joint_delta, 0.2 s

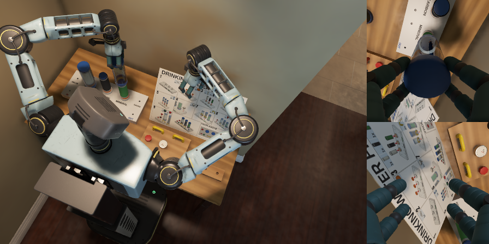R joints 117 43 -102 100 -70 93 78, 466 -168 312, 0 0 -100, -92 38 0, 51, tips 19 -34 131, 19 33 131, -19 34 131, -19 -33 131. L joints 140 39 -124 103 -54 85 72, 441 169 340, 0 0 -100, 93 36 0, 39, tips 19 26 130, 19 -29 131, -19 -28 131, -19 27 131. Torso joints 680. Base. Camera -152 -295 1322, 41 9 -91, 37 -92 8

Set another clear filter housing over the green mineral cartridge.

R500500500500500500500501t500500500i500501500m500499500r500500500 L477506479532472454513486t499481494i501533487m501533487r501469488 B500500500
